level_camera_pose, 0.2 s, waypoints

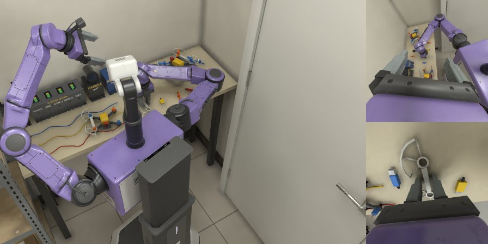R -169 1304 1268, 0 100 0, 86 0 52, 28. L -292 806 1043, 59 63 51, 35 37 -86, 94. Base. Camera 1318, 1 75 66, 100 -2 0
R458826567500600500586500552028 L427701511559563551535537414094 B500500500

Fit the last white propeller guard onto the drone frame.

R458826567500600500586500552000
